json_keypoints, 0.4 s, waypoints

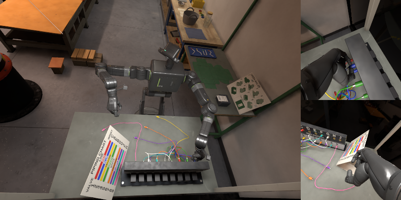R 373 -372 1163, 7 36 -93, 98 -17 1, 15, tips 17 26 106, 17 68 108, 7 43 74, -10 40 66, -22 39 60. L 668 201 997, 34 -41 -85, 0 -90 43, 2, tips 17 -33 107, 19 -56 109, 6 -45 63, -10 -41 57, -22 -41 51. Base. Camera 865 -301 2057, -56 14 -81, 3 99 15
{"right": {"points": [364.9, -414.6, 1274.8, 356.0, -368.9, 1162.9, 390.0, -374.9, 1163.1], "thumb": [17.0, 26.1, 106.2], "index": [17.3, 68.0, 108.0], "middle": [6.7, 43.2, 73.8], "ring": [-10.0, 40.5, 66.5], "little": [-21.6, 38.7, 59.8]}, "left": {"points": [627.4, 249.6, 1098.5, 668.0, 190.9, 1001.4, 668.0, 210.8, 991.9], "thumb": [16.6, -33.4, 106.8], "index": [18.9, -56.4, 108.6], "middle": [6.4, -44.5, 63.4], "ring": [-9.6, -41.2, 56.9], "little": [-21.6, -41.0, 51.4]}, "base": [0.0, 0.0, 0.000]}

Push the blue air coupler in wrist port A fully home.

{"right": {"points": [364.8, -414.5, 1275.0, 355.7, -368.7, 1163.1, 389.9, -374.7, 1163.2], "thumb": [17.0, 26.0, 106.2], "index": [17.4, 68.6, 107.7], "middle": [6.7, 43.6, 73.1], "ring": [-10.1, 40.6, 65.9], "little": [-21.4, 38.6, 59.7]}, "left": {"points": [636.0, 250.3, 1101.8, 677.1, 192.6, 1004.4, 677.1, 210.6, 995.8], "thumb": [19.0, -48.9, 97.5], "index": [21.9, -41.2, 98.2], "middle": [6.4, -44.7, 62.3], "ring": [-10.6, -42.3, 55.8], "little": [-21.4, -41.5, 50.7]}, "base": [0.1, 0.0, 0.000]}
